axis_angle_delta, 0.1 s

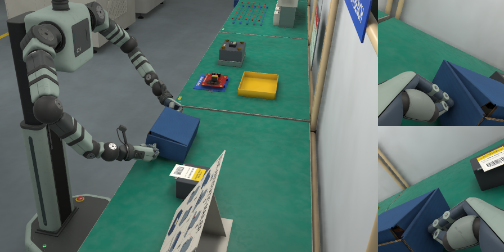R 475 -150 70, 14 96 -24, 97 -18 -18, 0, tips 10 38 101, 19 38 104, 2 42 106, -11 42 102. L 477 129 66, 11 -96 -26, -96 -17 21, 0, tips 11 -40 102, 19 -38 104, 3 -43 106, -10 -42 102. Base. Camera 935 -1534 940, -20 86 -47, 97 24 2

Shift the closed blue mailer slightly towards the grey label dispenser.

right position: -0.5 0.4 -1.2; rotation: 0.00 -1.00 0.03 7.6; thumb: -0.1 -0.1 0.0; index: 0.2 0.4 0.2; middle: 0.0 0.0 0.0; ring: 0.0 0.0 0.0
left position: -0.6 -0.4 -1.4; rotation: -0.03 -1.00 0.00 7.1; gripper: 0.0; thumb: 0.1 0.2 0.1; index: 0.1 -0.2 0.1; middle: 0.0 0.1 0.0; ring: 0.0 -0.1 0.0
base: 0.0 0.0 0.0
